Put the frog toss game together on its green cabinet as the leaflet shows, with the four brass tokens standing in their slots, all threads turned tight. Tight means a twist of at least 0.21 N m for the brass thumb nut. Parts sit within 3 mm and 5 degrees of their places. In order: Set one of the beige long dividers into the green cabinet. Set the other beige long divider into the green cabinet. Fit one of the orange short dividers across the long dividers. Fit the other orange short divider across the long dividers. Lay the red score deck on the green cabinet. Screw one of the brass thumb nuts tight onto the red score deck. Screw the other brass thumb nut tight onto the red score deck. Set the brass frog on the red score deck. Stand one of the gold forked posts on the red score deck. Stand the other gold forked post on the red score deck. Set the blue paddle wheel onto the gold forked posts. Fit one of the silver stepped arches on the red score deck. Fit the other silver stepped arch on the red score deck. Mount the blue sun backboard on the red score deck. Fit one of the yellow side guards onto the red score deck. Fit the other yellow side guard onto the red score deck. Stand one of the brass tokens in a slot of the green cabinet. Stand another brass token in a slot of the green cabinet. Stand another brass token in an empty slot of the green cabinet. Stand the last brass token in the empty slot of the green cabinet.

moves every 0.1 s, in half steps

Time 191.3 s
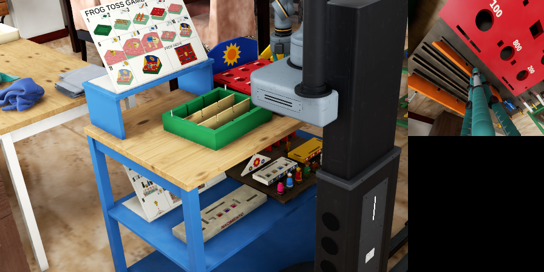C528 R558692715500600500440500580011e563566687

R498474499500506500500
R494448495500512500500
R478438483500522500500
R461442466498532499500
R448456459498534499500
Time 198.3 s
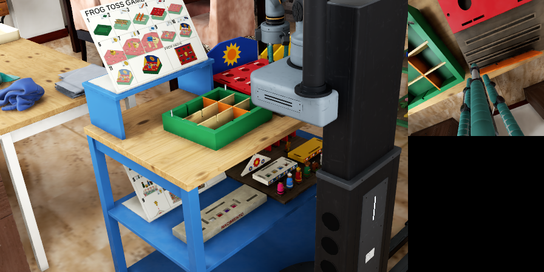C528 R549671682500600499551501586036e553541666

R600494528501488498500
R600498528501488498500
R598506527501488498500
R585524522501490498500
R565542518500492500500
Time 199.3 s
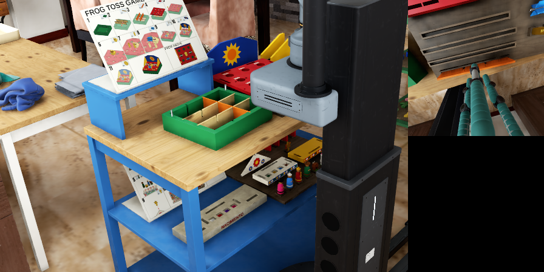C528 R577682689500600500539500592036e578551676

hold
hold
hold
R500510500
R501522498
R501540498
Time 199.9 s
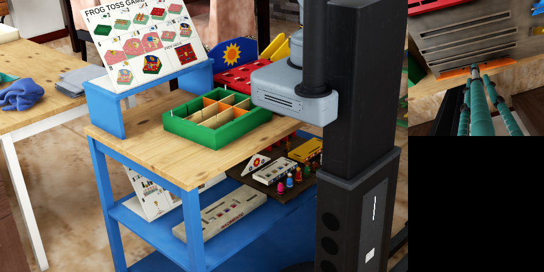C528 R577684689500600500539500592036e577552677

R502548501500502500500
R500538503
R499518502
R498506499
Re504502488
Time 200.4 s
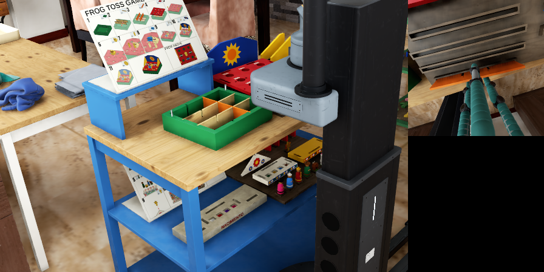C528 R577692689500600499540500592036e577559682

hold
R501498498500500500464
hold
hold
hold
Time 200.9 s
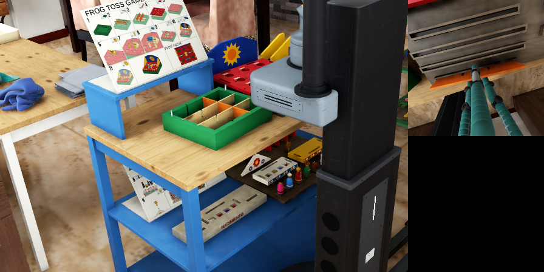C528 R577692689500600500540500592024e578560681

hold
hold
hold
hold
hold
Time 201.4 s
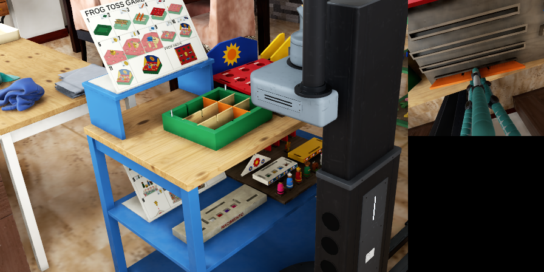C528 R577692689500600500540500592011e578560681

hold
hold
hold
R500472500500502500500
R494442498500508500500e501452457
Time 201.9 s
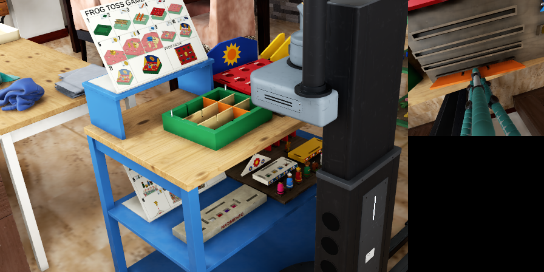C528 R577688689500600500541500591011e578558679

R472426488500520500500e484438444
R447428476500528500500
R422444469498534499500
R408464465497536500500
R403480461497536500500
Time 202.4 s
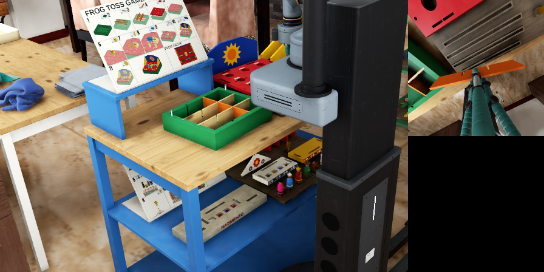C528 R562674683501600500562500578011e566543667

R404486460499536502500e430488470
R407488462499538502500e439492464
R409490461499538502500e442494464
R410490462499538502500
R409490463500538503500e445498466
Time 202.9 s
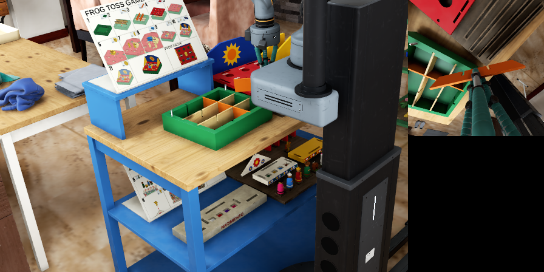C528 R535670672501600500587499549011e548540658

R409490463499538502500
R412490463499536502500
R411490465499536502500
R409492463499536502500
R409490461500538500500
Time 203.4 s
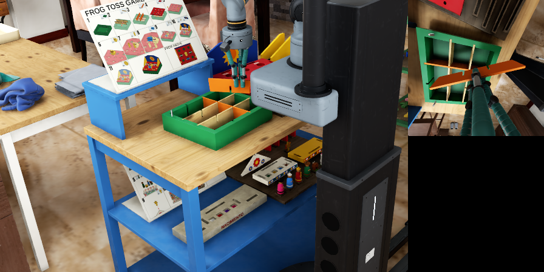C528 R511668663501600499599499516011e532540650

R406490461500538500500
R403494461500536503500
R405502463500536503500
R418520465499532502500
R434538473500528500500
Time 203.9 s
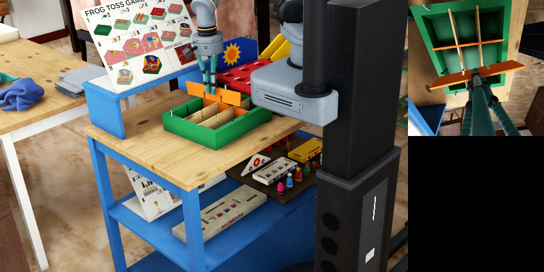C528 R487670653501600499599499483011e514542643

R461548485502518501500
R487544494500510503500
R498526499
R502508501
R502500501500500500500
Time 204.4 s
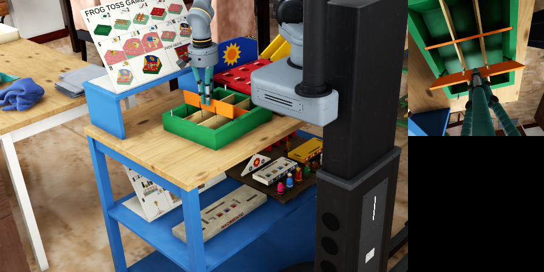C528 R484677652500600500597500476011e505549643

R500500500
hold
hold
hold
R502506501
R500512503498502499500
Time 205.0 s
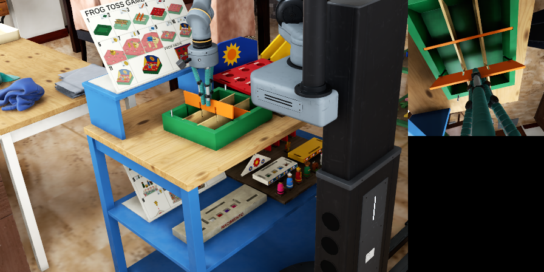C528 R484678652501600499597499476011e505549644

R499514502
R500512500
R500510500
R500510500e502512501
hold
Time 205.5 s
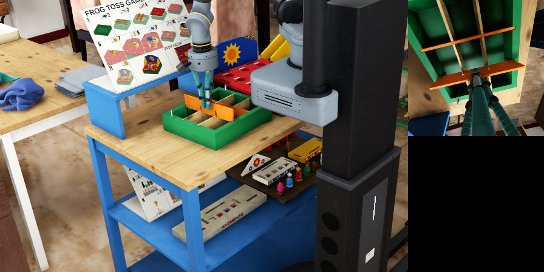C528 R484681652501600499597498476011e504552645

R500502500
hold
hold
R500518500
R500536500
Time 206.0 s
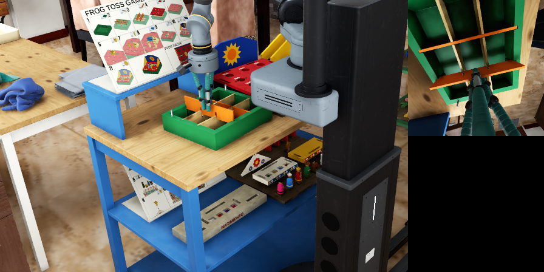C528 R484684652501600499597498476011e503554645

R500544500
R500540500
R500530500
R500520500
R500510500
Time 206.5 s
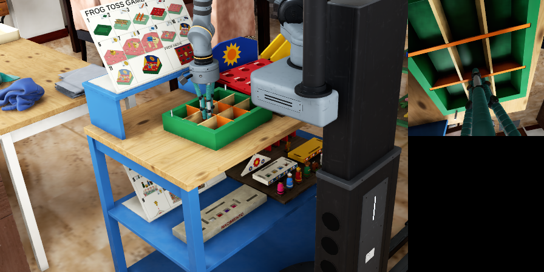C528 R484692652501600499597499476010e499561647

hold
hold
R500506500500500500517
hold
hold
hold
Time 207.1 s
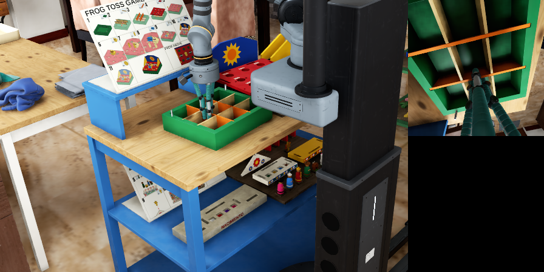C528 R484692652501600499597499476010e499561647

hold
hold
hold
hold
R500484500
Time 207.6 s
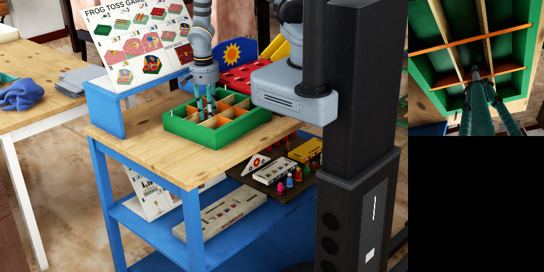C528 R484693652501600499597499476028e499562647

R500460500
R495440509502502497500
R486430527509506489500
R476434550515510481500
R467446571519512477500
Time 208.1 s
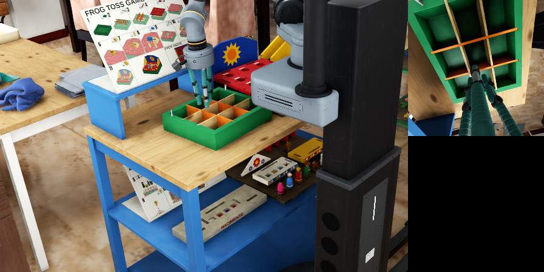C528 R481678657507600504596494472028e501551644

R466458575517512478500
R468468566516510482500
R477478548514506488533
R490490523
hold
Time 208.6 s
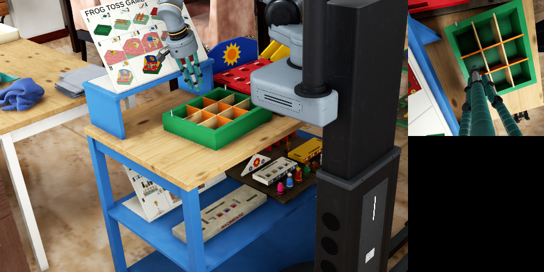C528 R475670672521597514592486464028e495554645

hold
hold
hold
hold
hold
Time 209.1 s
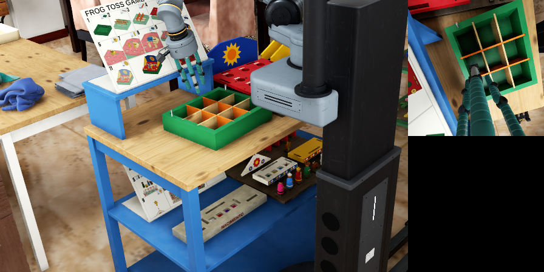C528 R475670672521597515592486464052e495554645

hold
hold
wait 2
B500498500
B500491500
B500481500
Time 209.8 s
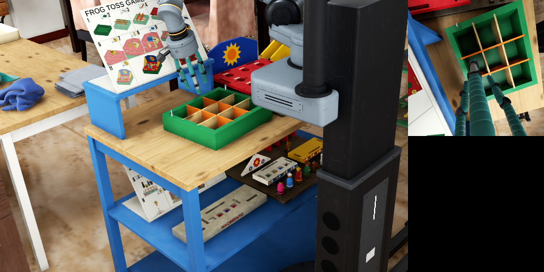C528 R475670672521597515592486464061e496554646

B500470500
B500460500
B500452499
B500445499
B500439500
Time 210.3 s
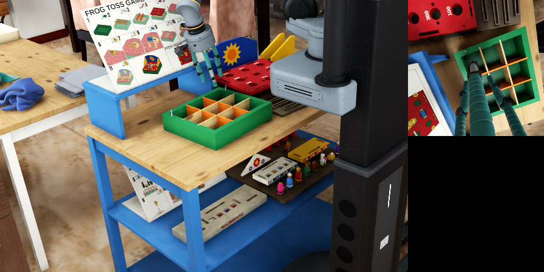C528 R492670688521597515592486464061e512554661

B500435500
B500432500
B500431499
B500432499
B501435499
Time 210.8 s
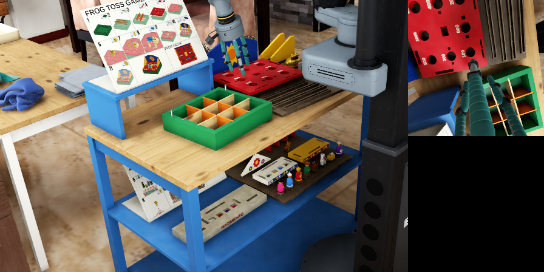C528 R519670713521597515592486463061e539554686

B501438500
B500443500
B500450500
B500458500
B500466500
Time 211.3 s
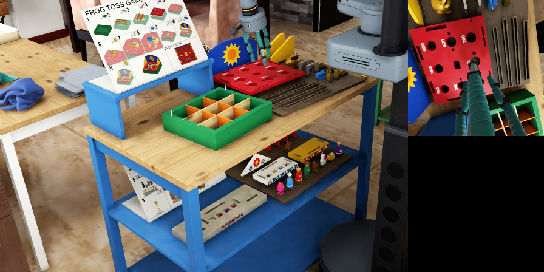C528 R541670733521597515592486463061e561554706

B500476500
B500486500
hold
hold
hold
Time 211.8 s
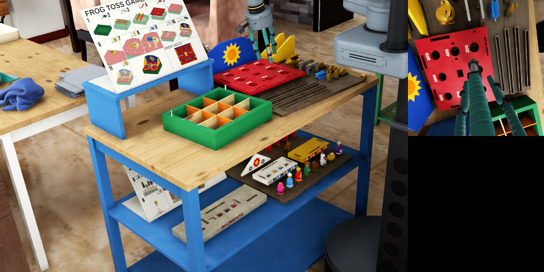C528 R546670737521597515592486463061e566554710

hold
hold
hold
hold
R488518511502502497500
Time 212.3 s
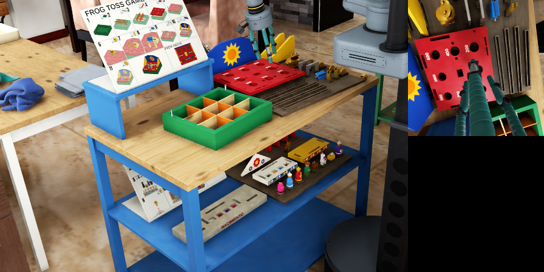C528 R546670737521597515592486463061e566554710

R479538524505504494500
R478550528508504493500
R482552526509504492500
R491546518
R495538509504500498500
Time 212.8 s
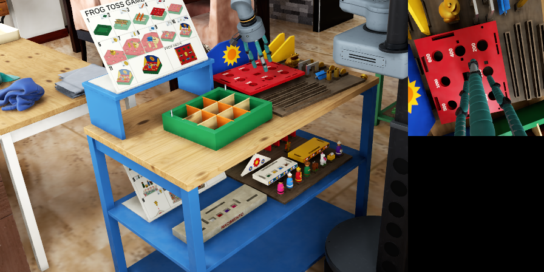C528 R541682743528594519589482459061e556567713

R499522504
hold
R500500500502500501500
hold
hold
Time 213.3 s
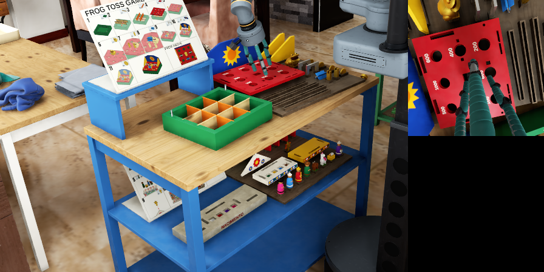C528 R541685744528594520589483459061e555570713

R501508498
R504518498
R509528502
R511532506
R508526506
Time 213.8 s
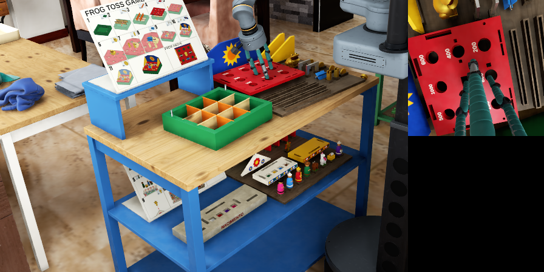C528 R543690744528594520590483459061e554573714

R505516504
R502506501502500501500
hold
hold
R500500500500500500460
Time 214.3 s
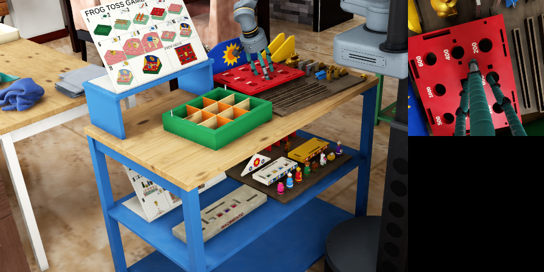C528 R543692745527594521590483459061e554574715

R500500500500500500460
R500500500500500500460
R500500500500500500460
R500500500500500500490
R500500500500500500490
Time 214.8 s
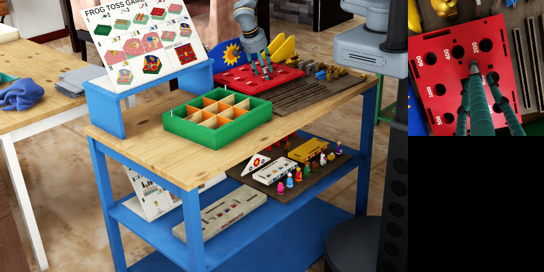C528 R543692745527594521590483459053e554574715

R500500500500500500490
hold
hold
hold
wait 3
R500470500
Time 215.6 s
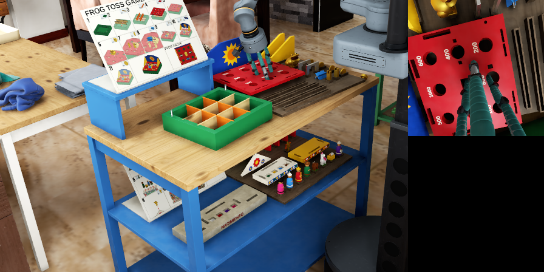C528 R543692744528594521590483459052e554574715

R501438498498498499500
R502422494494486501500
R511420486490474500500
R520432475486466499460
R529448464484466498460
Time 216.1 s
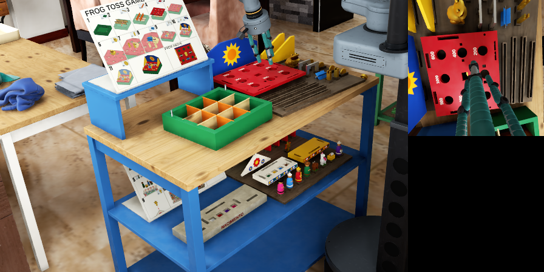C528 R546673741523596518596480479048e562558712

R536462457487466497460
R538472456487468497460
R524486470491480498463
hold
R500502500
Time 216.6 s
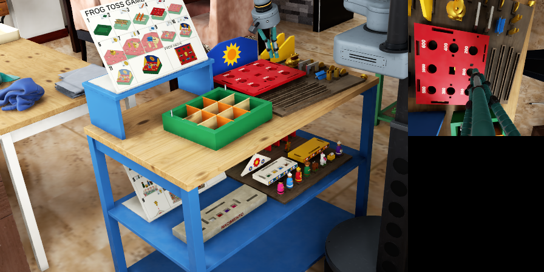C528 R552668734521597516598479499005e570549708

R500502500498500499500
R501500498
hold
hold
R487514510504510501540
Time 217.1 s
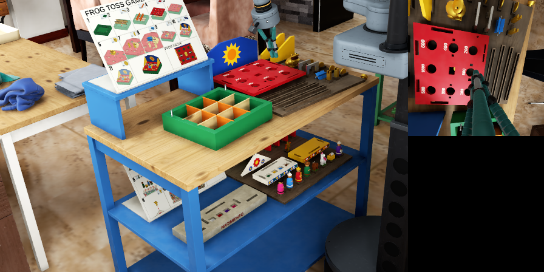C528 R552668734521596515598479498002e569549708

R475528519508522499540
R469534524510528500540
R467536525512528502540
R471538523513528503540
R477540520514528501536
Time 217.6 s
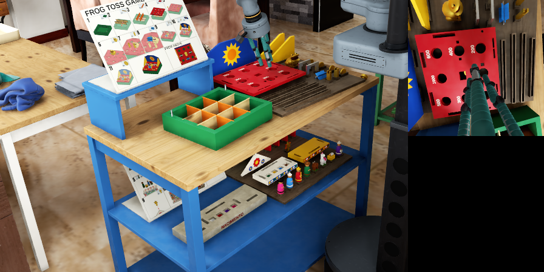C528 R544678740526595519594480471039e560560711

R483540512512520502500
R491538505506512502500
R498522503503504502500
hold
R500500500
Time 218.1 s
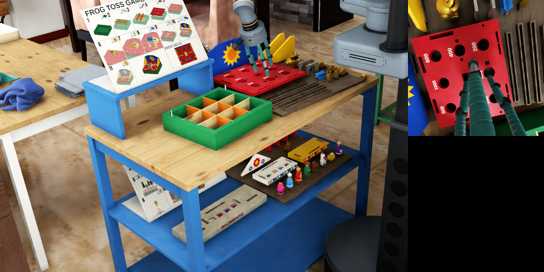C528 R543684741527594521591482463061e556567712

hold
hold
hold
R502510501
R503522502503502500500
R506532505
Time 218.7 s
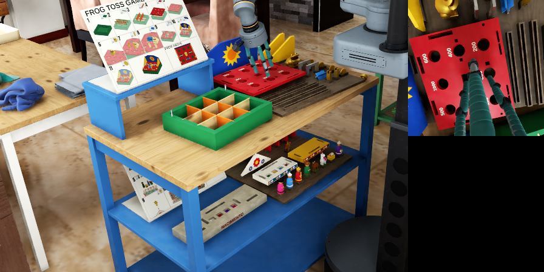C528 R543686741527594521591483463061e555569712

R508536506
R507526508
R503514505
hold
hold
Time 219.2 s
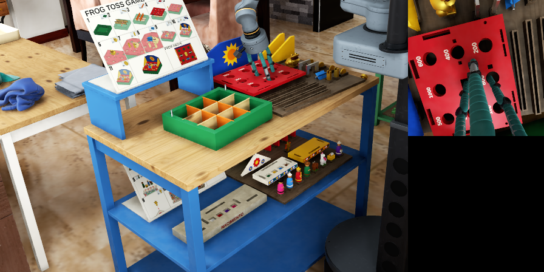C528 R544692742527594522591483462061e554573713

R500500500
R500500500500500500460
R500500500500500500460
R500500500500500500460
R500500500500500500460
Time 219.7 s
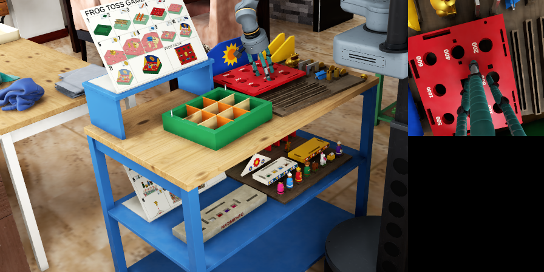C528 R544692743527594522591483462053e554573713

R500500500500500500490
R500500500500500500490
R500500500500500500490
hold
hold
hold
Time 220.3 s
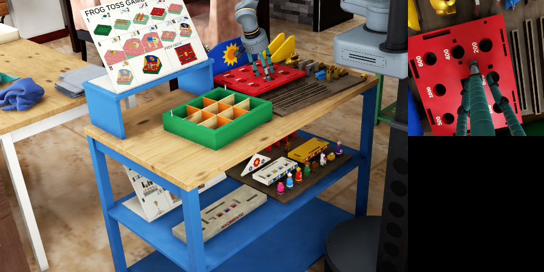C528 R544692742527594522591483462052e554573713

R501470498
R501436498
R500406500
R500392500500498500500
R498394499496490499500
